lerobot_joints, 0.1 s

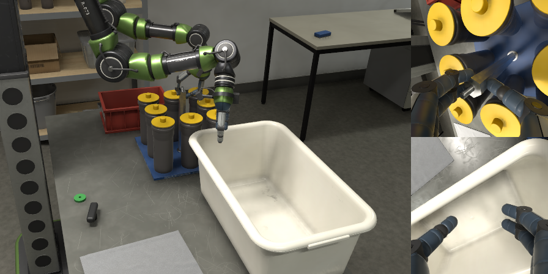R joints 25 14 90 -41 -101 -99, 478 -481 333, -1 1 -100, 43 90 0, 61, tips 0 -39 145, 12 39 147, -12 38 146. L joints -33 27 62 -3 -79 -163, 493 -64 275, -48 15 -87, 83 -25 -50, 18, tips 0 18 144, 12 -16 145, -12 -19 147. Torso joints 844. Base. Camera -24 -1627 1038, 32 80 -50, 94 -35 4
{"right_j1.pos": 24.7, "right_j2.pos": 14.1, "right_j3.pos": 90.1, "right_j4.pos": -40.9, "right_j5.pos": -101.4, "right_j6.pos": -99.1, "right_grip.pos": 48, "right_thumb_x.pos": 0.0, "right_thumb_y.pos": -39.4, "right_thumb_z.pos": 145.0, "right_index_x.pos": 11.5, "right_index_y.pos": 38.7, "right_index_z.pos": 146.7, "right_middle_x.pos": -11.5, "right_middle_y.pos": 38.3, "right_middle_z.pos": 146.3, "left_j1.pos": -33.2, "left_j2.pos": 27.1, "left_j3.pos": 61.9, "left_j4.pos": -3.3, "left_j5.pos": -79.3, "left_j6.pos": -163.2, "left_grip.pos": 14, "left_thumb_x.pos": 0.0, "left_thumb_y.pos": 17.5, "left_thumb_z.pos": 143.8, "left_index_x.pos": 11.5, "left_index_y.pos": -15.9, "left_index_z.pos": 145.0, "left_middle_x.pos": -11.5, "left_middle_y.pos": -19.4, "left_middle_z.pos": 146.5, "t1.pos": 843.6, "forward.pos": 0.0, "left.pos": 0.0, "turn_left.pos": 0.0}

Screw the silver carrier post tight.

{"right_j1.pos": 24.7, "right_j2.pos": 14.1, "right_j3.pos": 90.1, "right_j4.pos": -40.8, "right_j5.pos": -101.4, "right_j6.pos": -99.0, "right_grip.pos": 49, "right_thumb_x.pos": 0.0, "right_thumb_y.pos": -39.1, "right_thumb_z.pos": 144.9, "right_index_x.pos": 11.5, "right_index_y.pos": 39.0, "right_index_z.pos": 146.7, "right_middle_x.pos": -11.5, "right_middle_y.pos": 38.6, "right_middle_z.pos": 146.3, "left_j1.pos": -33.4, "left_j2.pos": 27.4, "left_j3.pos": 61.5, "left_j4.pos": -2.4, "left_j5.pos": -78.8, "left_j6.pos": -166.1, "left_grip.pos": 3, "left_thumb_x.pos": 0.0, "left_thumb_y.pos": -3.0, "left_thumb_z.pos": 134.3, "left_index_x.pos": 11.5, "left_index_y.pos": -4.0, "left_index_z.pos": 140.2, "left_middle_x.pos": -11.5, "left_middle_y.pos": 0.1, "left_middle_z.pos": 139.0, "t1.pos": 843.7, "forward.pos": 0.0, "left.pos": 0.1, "turn_left.pos": 0.0}
